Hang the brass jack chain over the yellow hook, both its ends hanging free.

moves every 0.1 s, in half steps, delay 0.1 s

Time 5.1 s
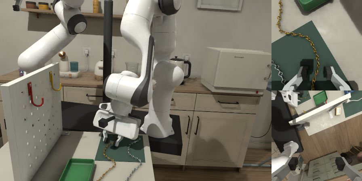C517 R398491415510599493463498407080e415487523 L483610424478589460413500549036e519472475

hold
hold
hold
hold
L500488496
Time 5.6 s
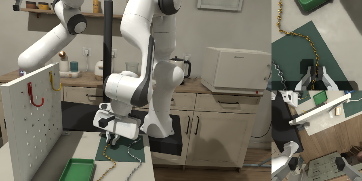C517 R398491415510599493463498407080e415487523 L483610424478589460413500549004e519472475

L501474492
L501468492
L500468494
L499466493
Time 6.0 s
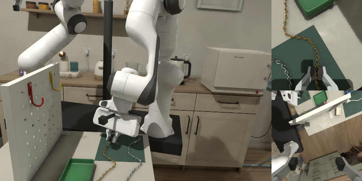C517 R398491415510599494463498407080e415487523 L483605422479589460413501549004e527470476

L499464491e569492511
L501462492
L500460494500502504500
L499454491498506504500
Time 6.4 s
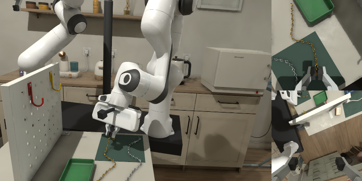C517 R398491415510599494463498407080e415487523 L483598420479590461413501549004e540468479

L499452487499510502500
L499450487497510501500e565502542
L499446487497510503500e588510539
L500436485497516503500e621526533
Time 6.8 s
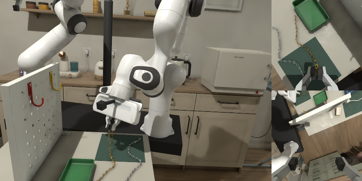C517 R398491415511599494463498407080e415487523 L482586417474589462418500557004e554469488

L498426484498522504500e640544524
L494420482499524502500e639558515
L490408483499528502500
L485398483499530502500
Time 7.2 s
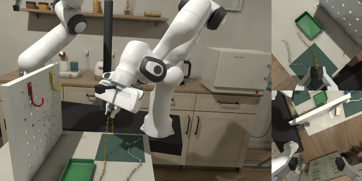C517 R398491415510599493463498407080e415487523 L481571413466588466428499569004e584481491

L478396484498532504500
L467398486497532503500
L454404492497532503500
L439414496498532504500
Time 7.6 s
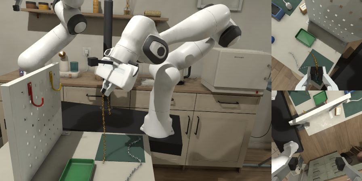C517 R398491415510599493463498407080e415487523 L475548410456586474448499585004e596492484

L419432501498532504500
L406452506497532503500
L400472510497530503500
L405486510498526504500
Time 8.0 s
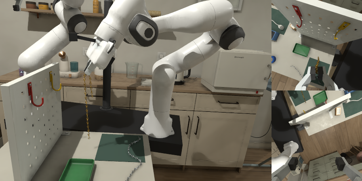C517 R398491415510599493463498407080e415487523 L457535411450585485471499596004e588489468

L414496508498518504500
L429500505498510504500
L443500502
L460500498e465488485
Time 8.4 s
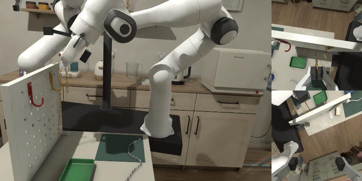C517 R398491415510599493463498407080e415487523 L438533413447584492484499599004e575484459

L477502499e480494490
L488502497
L494502500
L496502500
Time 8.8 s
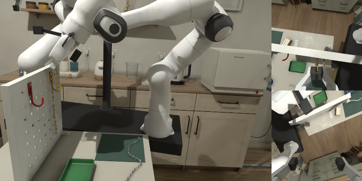C517 R398491415510599493463498407080e415487523 L434534413446584491483499599004e571483458

L498500499
hold
hold
hold
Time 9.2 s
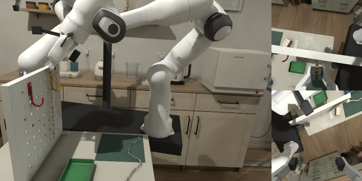C517 R398491415510599494463498407080e415487523 L434534412446584491483500599004e571483458

L500500520
L501500539
L499502554497500501500
L498506558498502504500
